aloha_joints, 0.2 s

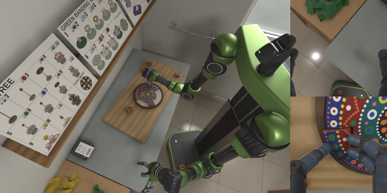R joints 36 7 93 -40 -96 -97, 390 -527 61, 1 0 -100, 56 83 1, 25, tips 0 -20 145, 12 22 147, -12 22 147. L joints 15 12 125 48 -105 92, 575 259 316, 57 4 -82, 7 -100 0, 126, tips 0 75 145, 12 -74 147, -12 -74 147. Torso joints 692. Base. Camera 579 374 1357, -8 -51 -86, -99 15 0
[0.270, 0.205, 2.188, 0.833, -1.827, 1.611, 1.00, 0.000, 0.075, 0.145, 0.012, -0.074, 0.147, -0.012, -0.074, 0.147, 0.621, 0.119, 1.618, -0.695, -1.678, -1.691, 0.20, 0.000, -0.020, 0.145, 0.012, 0.022, 0.147, -0.012, 0.022, 0.147, 0.692, 0.000, 0.000, 0.000]

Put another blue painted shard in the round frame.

[0.270, 0.205, 2.188, 0.833, -1.827, 1.612, 1.00, 0.000, 0.075, 0.145, 0.012, -0.074, 0.147, -0.012, -0.074, 0.147, 0.610, 0.113, 1.621, -0.696, -1.683, -1.680, 0.08, 0.000, -0.010, 0.142, 0.012, 0.015, 0.144, -0.012, 0.014, 0.144, 0.692, 0.000, 0.000, 0.000]
